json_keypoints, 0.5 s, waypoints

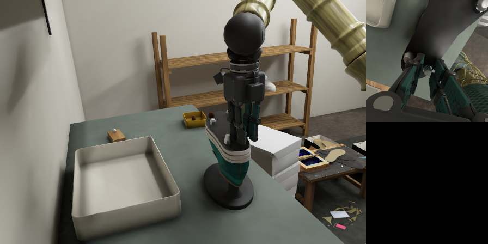R 513 -41 206, 0 -1 -100, -87 -49 0, 22. Base. Camera 581 648 517, 10 -92 -37, -99 -8 -7
{"arm": {"points": [513.2, -39.9, 326.2, 531.3, -30.5, 206.1, 495.0, -51.1, 206.3]}, "base": [0.0, 0.0, 0.000]}

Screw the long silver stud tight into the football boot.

{"arm": {"points": [512.8, -41.6, 346.2, 525.4, -25.8, 226.0, 499.0, -58.1, 226.3]}, "base": [0.3, 0.0, 0.001]}
